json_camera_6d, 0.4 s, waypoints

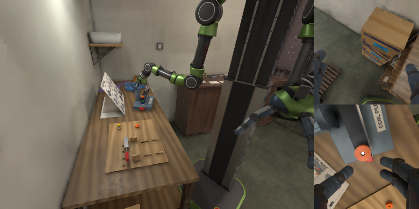R -124 -90 1198, -2 89 45, 95 17 -27, 43, tips 0 -31 146, 12 30 146, -12 29 146. L 278 95 347, -48 88 -5, -69 -34 64, 126, tips 0 75 145, 12 -74 147, -12 -74 147. Base. Camera 618, 2 -89 -45
{"right": {"position": [-0.124, -0.090, 1.198], "rotation": [0.320, -0.424, 0.847, 0.947, 0.166, -0.275], "gripper": 0.043, "thumb": [0.000, -0.031, 0.146], "index": [0.012, 0.030, 0.146], "middle": [-0.012, 0.029, 0.146]}, "left": {"position": [0.278, 0.095, 0.347], "rotation": [-0.548, -0.339, -0.765, -0.687, -0.339, 0.642], "gripper": 0.126, "thumb": [0.000, 0.075, 0.145], "index": [0.012, -0.074, 0.147], "middle": [-0.012, -0.074, 0.147]}, "base": [0.000, 0.000, 0.000]}

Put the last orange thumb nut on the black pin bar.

{"right": {"position": [-0.133, 0.013, 1.070], "rotation": [-0.212, -0.443, 0.871, 0.977, -0.079, 0.198], "gripper": 0.043, "thumb": [0.000, -0.030, 0.146], "index": [0.012, 0.030, 0.146], "middle": [-0.012, 0.029, 0.146]}, "left": {"position": [0.278, 0.096, 0.346], "rotation": [-0.547, -0.338, -0.765, -0.687, -0.340, 0.642], "gripper": 0.126, "thumb": [0.000, 0.075, 0.145], "index": [0.012, -0.074, 0.147], "middle": [-0.012, -0.074, 0.147]}, "base": [0.000, 0.000, 0.000]}
